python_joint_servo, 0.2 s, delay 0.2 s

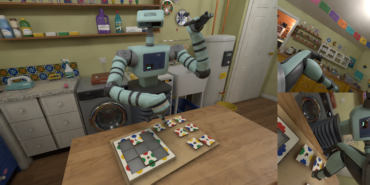R joints 55 40 -44 75 149 -125 -91, 457 -150 68, 10 41 -91, -97 23 0, 40, tips 13 4 105, 13 75 105, 5 37 62. L joints 68 12 -5 126 55 -100 124, 453 3 548, 32 -94 -10, -91 -28 -30, 81, tips 13 10 103, 18 -89 104, 3 -89 105. Torso joints 296. Camera 941 -482 487, -85 34 -40, 39 92 -5
right.servo_j([0.963, 0.705, -0.775, 1.305, 2.606, -2.189, -1.581])
right.gripper.move(0.040)
right.move_thumb(0.013, 0.004, 0.105)
right.move_index(0.013, 0.075, 0.105)
right.move_middle(0.005, 0.037, 0.062)
left.servo_j([1.193, 0.216, -0.079, 2.206, 0.962, -1.751, 2.166])
left.gripper.move(0.081)
left.move_thumb(0.013, 0.010, 0.103)
left.move_index(0.018, -0.089, 0.104)
left.move_middle(0.003, -0.089, 0.105)
torso.move(0.296)

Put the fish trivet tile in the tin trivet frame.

right.servo_j([1.079, 0.543, -0.910, 1.162, 2.679, -2.374, -1.668])
right.gripper.move(0.039)
right.move_middle(0.005, 0.036, 0.062)
